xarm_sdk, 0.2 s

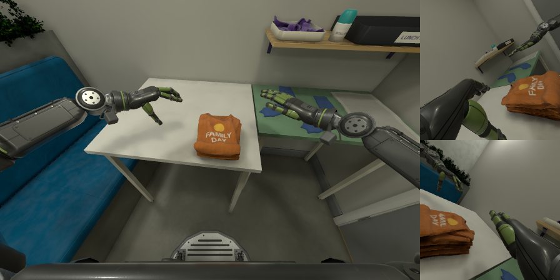R 506 -234 149, 40 43 -81, 63 51 59, 29, tips 56 104 74, 26 143 97, 4 153 102, -18 145 97, -40 123 85. L 532 154 168, 26 -51 -82, -48 66 -57, 96, tips 15 12 123, 21 -104 125, 4 -106 125, -13 -106 122, -27 -101 104. Base. Head 0 49. Camera 100 0 493, 66 0 -75, 0 -100 0
right.set_servo_cartesian([505.7, -234.1, 148.6, 143.9, -3.7, 132.1])
right.set_gripper_position(259)
right.move_thumb(55.7, 103.9, 74.5)
right.move_index(26.5, 143.1, 96.7)
right.move_middle(4.3, 153.2, 102.2)
right.move_ring(-17.6, 145.0, 97.1)
right.move_little(-39.8, 122.7, 85.2)
left.set_servo_cartesian([532.3, 153.9, 168.3, -144.9, -4.3, -146.7])
left.set_gripper_position(850)
left.move_thumb(15.0, 12.2, 122.9)
left.move_index(20.8, -104.2, 124.7)
left.move_middle(4.3, -105.9, 125.3)
left.move_ring(-12.8, -106.5, 121.8)
left.move_little(-27.2, -101.2, 103.9)
base.move(0.0, 0.0, 0.0)
head.move(0.0, 48.7)

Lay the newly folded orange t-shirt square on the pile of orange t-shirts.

right.set_servo_cartesian([505.6, -234.2, 148.7, 143.9, -3.8, 132.1])
right.set_gripper_position(258)
right.move_thumb(55.6, 104.2, 74.5)
right.move_index(26.3, 143.1, 97.3)
right.move_middle(4.2, 153.1, 102.2)
right.move_little(-40.0, 123.0, 85.0)
left.set_servo_cartesian([530.9, 164.7, 173.7, -144.7, -4.1, -145.8])
left.move_thumb(14.9, 12.5, 123.5)
left.move_index(20.7, -106.1, 124.6)
left.move_middle(4.3, -105.9, 125.2)
left.move_ring(-12.7, -106.3, 121.6)
left.move_little(-28.0, -104.6, 101.7)
base.move(0.1, 0.0, 0.0)
